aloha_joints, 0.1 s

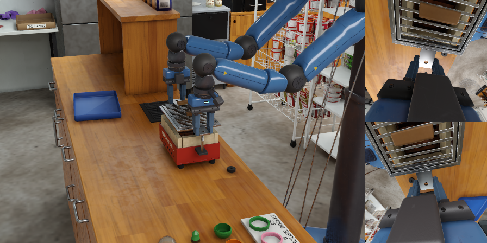R joints -12 47 61 0 -108 -78, 671 -89 161, 0 0 -100, 100 0 0, 36. L joints -1 44 67 0 -110 -89, 671 208 161, 0 0 -100, -100 0 0, 36. Torso joints 831. Base. Camera 1186 1593 839, -28 -87 -40, -95 31 0
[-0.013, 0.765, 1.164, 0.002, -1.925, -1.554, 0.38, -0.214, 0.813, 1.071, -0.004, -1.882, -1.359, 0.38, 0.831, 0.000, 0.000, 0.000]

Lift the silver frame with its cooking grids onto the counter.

[0.001, 0.744, 1.225, 0.001, -1.965, -1.570, 0.27, -0.230, 0.793, 1.129, -0.003, -1.920, -1.340, 0.00, 0.832, 0.000, 0.000, 0.000]
